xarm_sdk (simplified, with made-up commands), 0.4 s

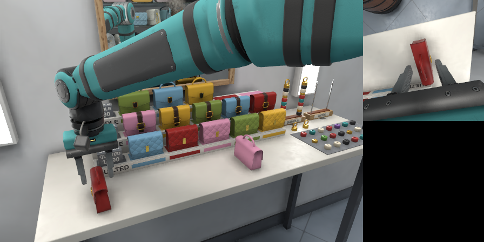R 621 333 77, 0 0 -100, 0 100 0, 52. Base. Camera 77 345 436, 84 -37 -40, -41 -91 -1
arm.set_servo_cartesian([621.5, 332.7, 76.8, 179.8, -0.3, -180.0])
arm.set_gripper_position(402)
base.move(0.0, 0.0, 0.0)

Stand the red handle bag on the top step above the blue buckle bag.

arm.set_servo_cartesian([621.5, 332.8, 54.5, 179.7, -0.1, -180.0])
base.move(-0.1, 0.0, 0.0)
